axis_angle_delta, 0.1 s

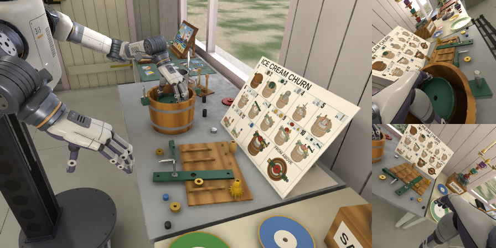R 324 -468 988, 0 0 -100, 100 0 0, 96, tips 15 -12 123, 21 106 124, 4 106 125, -13 107 122, -28 104 102. L 532 9 886, -5 -5 -100, -60 80 -1, 96, tips 15 16 121, 21 -108 123, 4 -107 125, -12 -104 122, -28 -100 105. Base. Camera 431 -895 1341, 15 83 -53, 98 -18 0

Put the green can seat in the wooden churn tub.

right position: 0.0 0.0 0.0
left position: 0.0 0.0 -4.3; rotation: -0.18 -0.96 0.21 0.1; gripper: 9.4; thumb: -0.1 -1.4 0.3; index: -0.1 1.0 0.3; middle: 0.1 0.7 0.0; ring: 0.1 0.4 0.1; little: 0.0 0.0 0.0
base: 0.0 0.0 0.0
